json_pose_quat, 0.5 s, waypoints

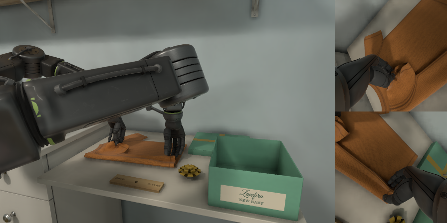R 561 -122 35, -53 -20 -82, 77 29 -57, 29, tips 12 19 104, 18 60 105, 4 60 105, -11 61 102, -23 62 92. L 516 97 33, -47 -18 -87, -81 -30 50, 0, tips 15 -43 99, 18 -53 106, 4 -46 104, -10 -43 102, -23 -45 92. Base. Camera 58 -526 326, 76 61 -22, 62 -78 -2
{"right": {"position": [0.561, -0.122, 0.035], "rotation": [0.168, -0.542, -0.785, 0.247], "gripper": 0.029, "thumb": [0.012, 0.019, 0.104], "index": [0.018, 0.060, 0.105], "middle": [0.004, 0.060, 0.105], "ring": [-0.011, 0.061, 0.102], "little": [-0.023, 0.062, 0.092]}, "left": {"position": [0.516, 0.097, 0.033], "rotation": [0.212, 0.793, -0.552, -0.146], "gripper": 0.000, "thumb": [0.015, -0.043, 0.099], "index": [0.018, -0.053, 0.106], "middle": [0.004, -0.046, 0.104], "ring": [-0.010, -0.043, 0.102], "little": [-0.023, -0.045, 0.092]}, "base": [0.000, 0.000, 0.000]}

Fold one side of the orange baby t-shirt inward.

{"right": {"position": [0.563, -0.121, 0.036], "gripper": 0.036, "thumb": [0.013, 0.015, 0.105], "index": [0.018, 0.064, 0.105], "middle": [0.004, 0.064, 0.105], "ring": [-0.011, 0.064, 0.102], "little": [-0.023, 0.066, 0.092]}, "left": {"position": [0.517, 0.098, 0.032], "thumb": [0.017, -0.061, 0.089], "index": [0.017, -0.030, 0.097], "middle": [0.003, -0.039, 0.101], "ring": [-0.010, -0.044, 0.102], "little": [-0.023, -0.046, 0.092]}}
